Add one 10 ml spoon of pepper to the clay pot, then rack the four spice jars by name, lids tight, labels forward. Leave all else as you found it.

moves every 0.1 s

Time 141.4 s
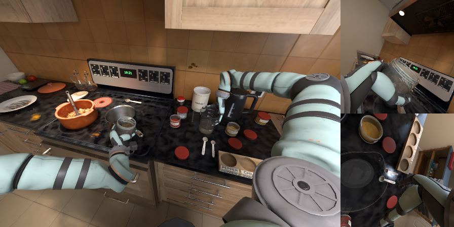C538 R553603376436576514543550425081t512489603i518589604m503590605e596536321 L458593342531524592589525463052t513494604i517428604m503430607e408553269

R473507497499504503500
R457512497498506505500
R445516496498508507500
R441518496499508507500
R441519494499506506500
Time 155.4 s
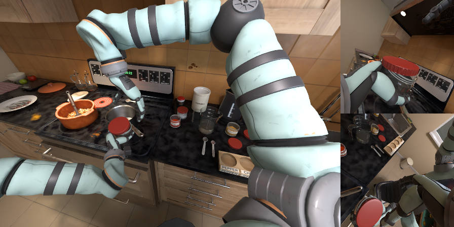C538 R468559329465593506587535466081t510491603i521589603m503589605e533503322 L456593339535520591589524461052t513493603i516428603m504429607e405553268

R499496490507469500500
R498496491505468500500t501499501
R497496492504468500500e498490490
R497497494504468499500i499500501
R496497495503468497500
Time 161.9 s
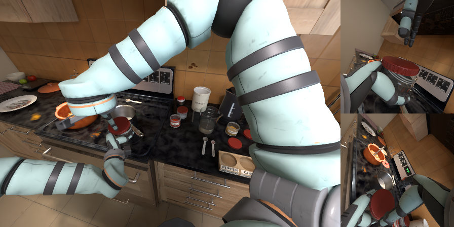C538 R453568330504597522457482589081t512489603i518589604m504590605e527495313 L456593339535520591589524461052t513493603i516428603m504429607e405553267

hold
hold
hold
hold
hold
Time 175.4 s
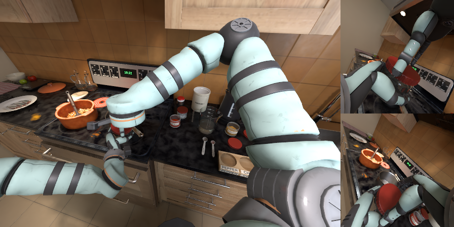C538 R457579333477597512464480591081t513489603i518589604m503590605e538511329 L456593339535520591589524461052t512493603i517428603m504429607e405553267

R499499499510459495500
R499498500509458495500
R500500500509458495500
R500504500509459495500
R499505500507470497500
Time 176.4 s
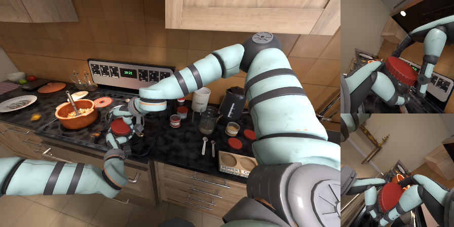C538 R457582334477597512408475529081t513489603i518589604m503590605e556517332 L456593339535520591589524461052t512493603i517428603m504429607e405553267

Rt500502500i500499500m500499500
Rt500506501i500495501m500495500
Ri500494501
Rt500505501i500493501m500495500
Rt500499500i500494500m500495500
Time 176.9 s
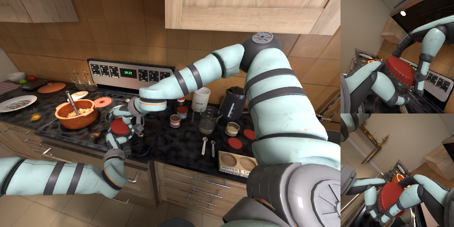C538 R457582334477597512408475529078t513493604i518583605m503584605e556517332 L456593339535520591589524461052t512493603i517428603m504429607e405553267

Ri499500500m500495500
Ri500501500m500495500
Ri500499500m501500500
Rt500516503i500486501m500494500
Rt501533502i499476500m500489499
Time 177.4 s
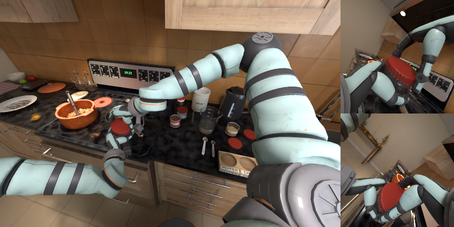C538 R456582334477597512408475529071t513497605i518580605m503580605e556517332 L456593339535520591589524461052t512493603i517428603m504429607e405553267

Rt502544498i499469498m500484499
hold
Rt502543496i500468497m500482498
R500499498499505501500
R500499498497514502500
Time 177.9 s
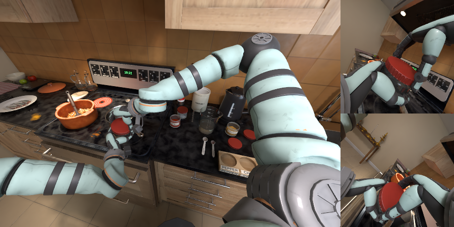C538 R456582334477597512410474535069t512499605i518580605m503580605e555517332 L456593339535520591589524461052t512493603i517428603m504429607e405553267

R499499497494525503500
R499500497492535504500
R498499498491541505500e467493498
R498499498490543505500
R498499498490543505500
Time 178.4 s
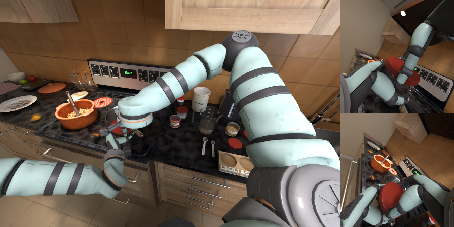C538 R456583334477597512458479588069t511499605i518580605m503580605e543516332 L456593339535520591589524461052t512493603i516428603m504429607e405553267

R499499498490542505500
R499499498490542505500t505542497
R499499499490543504500
R499499499492537504500
R499499498494528503500
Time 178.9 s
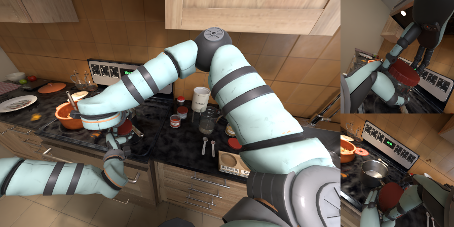C538 R456583334477597512530495595069t511498605i518580605m503580605e525515328 L456593339535520591589524460052t512493603i516428603m504429607e405553267

R500498498496518502500
hold
Rt506542497i499468497
hold
hold
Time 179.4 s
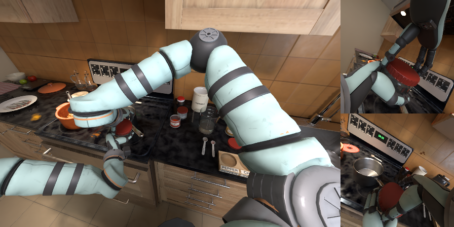C538 R456583334477597512541498591069t513498605i517580605m503580605e522515327 L456593339535520591589524460052t512493603i516428603m504429607e405553267

R499499499t505540497i499469497m500484498
Rt502519502i500485501m500492500
Rt499500500i501500500m501500500
Rt499499500i501501500m500501500
Rt500499500i500501500m500502500
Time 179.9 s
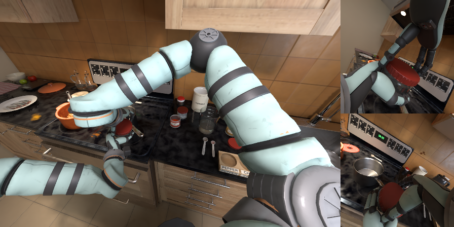C538 R456583334477597512541498591074t512495605i517582605m503582605e523515327 L456593339535520591589524461052t512493603i516428603m504429607e405553267

Rt500499500i500501500m500502500
Rt501499499i500502500m500503500
Rt501497499i501507499m500508500
Rt501495498m500506500
Rt501494498
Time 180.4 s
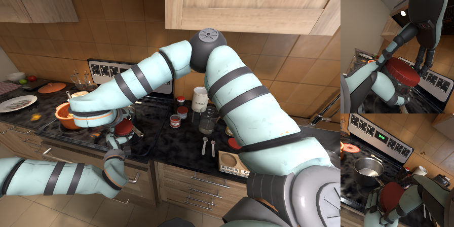C538 R456583334477597512540498591081t513492604i518590604m503589605e522515327 L456593339535520591589524461052t512493603i516428603m504429607e405553267

Rt501494498i500500501
Rt500498500
hold
hold
hold
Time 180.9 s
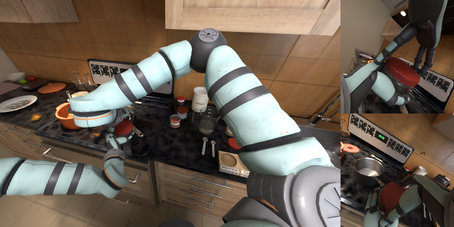C538 R456583334477597512540498591081t513489603i518588605m503590605e522515327 L456593339535520591589524461052t512493603i516428603m504429607e405553267

hold
hold
R502495498503489498500i500502499
R504490498507471496500
R505490498509460495500i500502499
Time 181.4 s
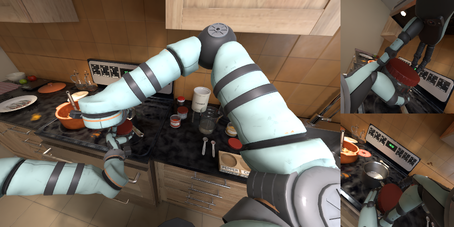C538 R457580334478597512512490599081t513489603i518587605m503590605e527513327 L456593339535520591589524461052t512493603i516428603m504429607e406553268

R504494498510457495500i500502499
R502497498510457495500
R502498499509458495500
R501499500509458495500
R500499500510457495500
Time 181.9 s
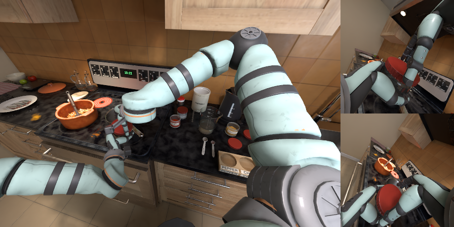C538 R457580334478597512435476572081t513489603i517586605m503590605e546515331 L456593339535520591589524461052t512493603i516428603m504429607e405553267

R500501499510457495500
R500504499510457495500
R499505500507468496500
R498505501
R498504500500498500500i500504499
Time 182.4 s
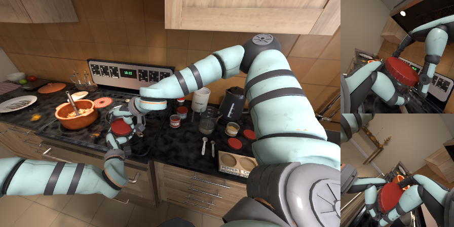C538 R457582334477597512407475526081t513489603i517586605m503590605e556518332 L456593339535520591589524461052t512493603i516428603m504429607e405553267

Ri501505498
hold
R500498499500500500500
Ri500504499
Rt500501500i500501499m501499500
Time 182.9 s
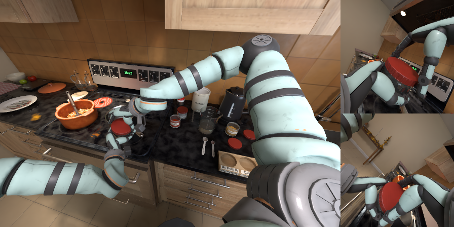C538 R456583334477597512407475526081t513489603i518589604m503590605e556518333 L456593339535520591589524461052t512493603i516428603m504429607e405553267

Rt500505501i500495500m501494500
Rt500505501i500492501
Rt500509501i500491501m500494500
R500499498i500492501m500494501
Rt500506500i500498500m500495500
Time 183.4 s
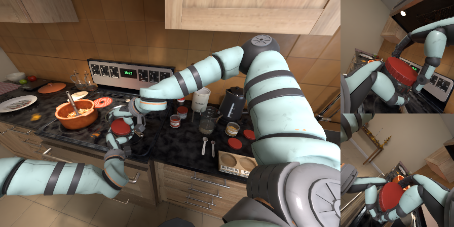C538 R456583334477597512407475526072t513497604i518581605m504582605e556518333 L456593339535520591589524461052t512493603i517428603m504429607e405553267

Rt499502500i500497500m500499500
Rt500519501i499486501m500494500
Rt501535498i499475500m500488500
Rt503545493i499468498m500484499
hold
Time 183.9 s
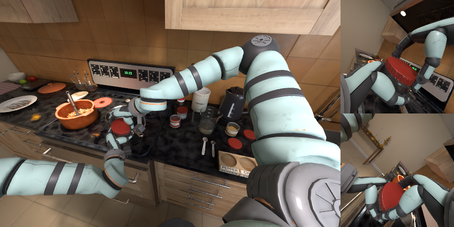C538 R456583334477597512407475526068t513500605i518580605m503581605e556519333 L456593339535520592589524461052t512493603i516428603m504429607e405553267

R500499498499506501500t503545492i499467497m501483499
R500499498496516502500
R499499498493527503500
R499499498491538504500
R499499498490545505500
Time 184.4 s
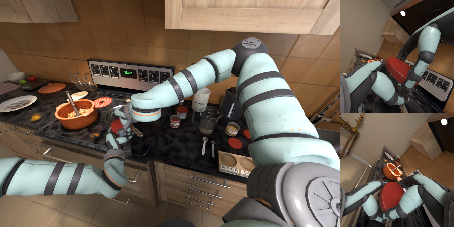C538 R456583334477597511432476569068t512500605i519580605m504581605e551520334 L456593339535520591589524461052t512493603i517428603m504429607e405553267

R498499498490546506500
R498499498490546506500
R499498499490547505500
R500499499491541504500
R500499499493531504500
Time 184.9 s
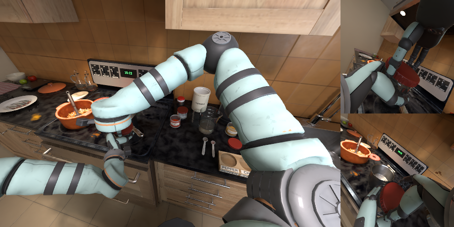C538 R456583334477597512506489599067t506501604i520580605m505582606e531517330 L456593339536520591588524460052t511493603i517428604m504429607e406553268

R501499499496519502500t511544492m499482498
Rt515544492
R502499499500503500500
Rt517545492m498482498
hold
